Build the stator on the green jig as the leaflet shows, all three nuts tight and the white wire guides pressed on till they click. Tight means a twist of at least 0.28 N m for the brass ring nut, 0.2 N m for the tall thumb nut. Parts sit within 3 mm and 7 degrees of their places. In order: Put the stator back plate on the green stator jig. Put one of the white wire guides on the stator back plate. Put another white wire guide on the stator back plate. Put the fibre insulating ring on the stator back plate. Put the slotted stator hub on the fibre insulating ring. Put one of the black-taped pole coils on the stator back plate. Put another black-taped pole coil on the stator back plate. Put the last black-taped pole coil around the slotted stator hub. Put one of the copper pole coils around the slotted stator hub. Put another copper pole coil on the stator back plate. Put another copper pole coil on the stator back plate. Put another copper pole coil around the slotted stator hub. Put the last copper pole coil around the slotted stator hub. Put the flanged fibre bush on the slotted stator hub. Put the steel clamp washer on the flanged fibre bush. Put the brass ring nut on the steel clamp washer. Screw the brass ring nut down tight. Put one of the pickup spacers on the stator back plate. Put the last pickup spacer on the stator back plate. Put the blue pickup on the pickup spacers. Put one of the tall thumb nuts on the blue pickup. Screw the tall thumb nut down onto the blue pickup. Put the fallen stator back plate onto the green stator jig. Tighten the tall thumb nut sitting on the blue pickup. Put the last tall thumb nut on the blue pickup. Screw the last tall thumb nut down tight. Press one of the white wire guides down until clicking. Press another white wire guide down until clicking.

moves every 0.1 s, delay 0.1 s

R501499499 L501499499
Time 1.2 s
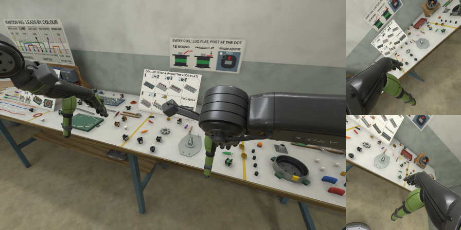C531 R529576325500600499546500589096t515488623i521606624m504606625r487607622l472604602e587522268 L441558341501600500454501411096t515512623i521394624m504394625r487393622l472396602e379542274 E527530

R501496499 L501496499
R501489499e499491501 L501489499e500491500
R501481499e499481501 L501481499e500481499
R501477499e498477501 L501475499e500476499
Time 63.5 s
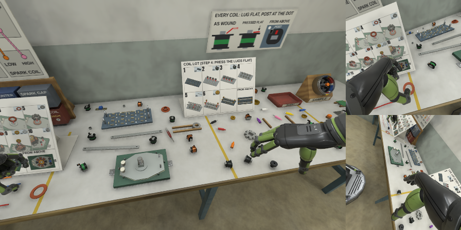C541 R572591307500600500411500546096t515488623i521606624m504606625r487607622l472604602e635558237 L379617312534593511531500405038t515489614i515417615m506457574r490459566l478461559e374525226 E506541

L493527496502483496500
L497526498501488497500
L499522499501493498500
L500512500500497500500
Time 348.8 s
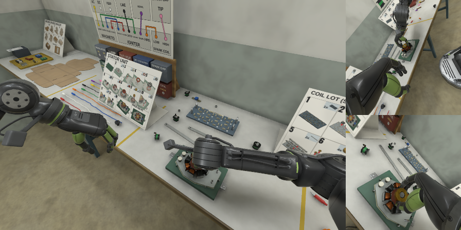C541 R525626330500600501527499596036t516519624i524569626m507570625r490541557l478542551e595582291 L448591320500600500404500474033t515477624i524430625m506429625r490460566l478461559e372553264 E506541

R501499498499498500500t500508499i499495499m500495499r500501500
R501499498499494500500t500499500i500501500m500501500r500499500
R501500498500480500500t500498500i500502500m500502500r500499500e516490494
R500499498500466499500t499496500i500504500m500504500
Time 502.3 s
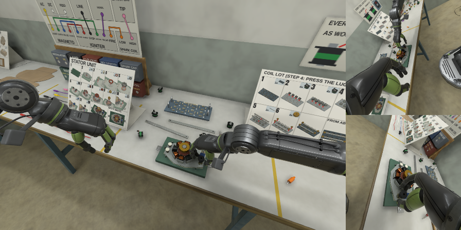C541 R529629332500600499423501564033t515524624i524574625m506571625r491540563l479538557e613566281 L447592320500600499404500473024t515473624i524434625m506434626r490459566l479461560e371545263 E506541

R502499500501466500500r500500502l500500501
R501499499500464500500i500499500l500500501e487503512
R500500498500460500500r499500502
R499499498501457500500l500501501
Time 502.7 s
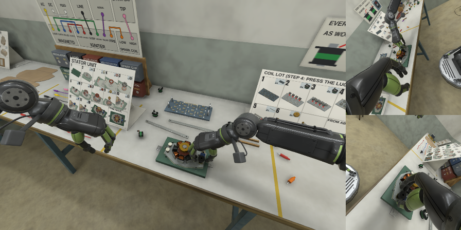C541 R529629332500600500401500516031t515524624i524570626m506570625r491540565l479538558e610565285 L447592320500600499404500474024t515473624i524434625m506434626r490459566l479461560e371545263 E506541

R500500498500454500500r500501501e470506522
R501500498500450499500
R500499498501448499500
R500499498501448499500e456497523
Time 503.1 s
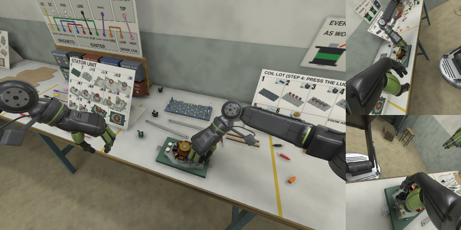C541 R529629332500600500415500448031t515524624i524570626m507570625r490540566l479539559e598568294 L447591320500600499404500474024t515473624i524434625m506434626r490459566l479461560e371545263 E506541

R501500498501449499500
R500500499501453499500t496501500i500494500m500495500
R499502499500464499500
R498503499500479499500i500494500m500495500
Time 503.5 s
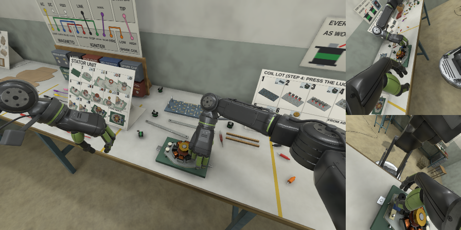C541 R530628332499600500473500404030t523523624i524568626m507569625r490540566l479539559e580567302 L447591320500600499404500474024t515473624i524434625m506434626r490459566l479461560e371545263 E506541

R497503499501493500500t490499500i500494500m500495500e492497503
R497503500501508500500i500494500m500495500
R497503500500529500500i500494500m500495500
R497502500500546501500i500494500m500495500
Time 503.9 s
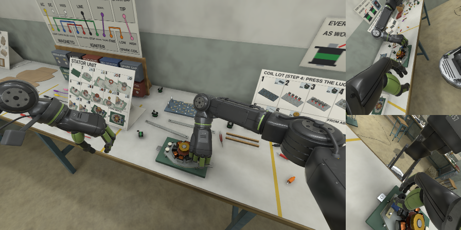C541 R530629332500600500484500401021t526525624i524560626m506562625r490540566l479539559e578566303 L447592320500600499404500474024t515473624i524434625m506434626r490459566l479461560e371545263 E506541

R498501500500552501500i500494500m500495500e542505482
R500501500500554501500i500494499m500495500
R501500501500555501500t498506499i499497499m500498499r500500499e545500474
R502499501500553501500t502513498i499497498m499496497r500500497l500500498
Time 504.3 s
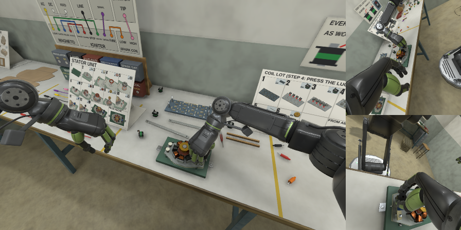C541 R529629332500600500421500438019t516522625i524553626m507558626r490540566l479539559e595568296 L447591320500600499404500474024t515473624i524434625m506434626r490459566l479461560e372545263 E506541

R502499501500548501500t504518496i498496497m499492495
R502499500501543501500t504515497i498494497m499490495r500500497l501500497e526483482
R502498500501540501500t504513497i498493497m499489495r500500497
R503498499500536501500t503511497r500500497l501501498
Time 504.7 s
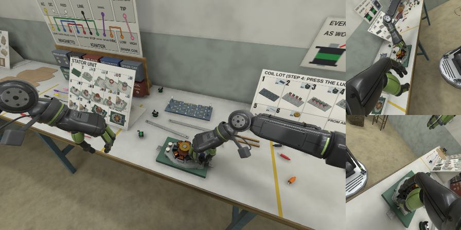C541 R529630332501600500400501506015t517527624i523554625m506561626r490540563l479539557e609565286 L447592320500600499404500474024t515473624i524434625m506434626r490459566l479461560e372545263 E506541

R503498499500533501500r500500497l500500498
R503498499500532500500i499492497m500488494r500500497l500500498e507506492
R504498499500534500500t500508498l500500498e506526489
R505499499501537500500i499494498r500501497l500501498e502533490
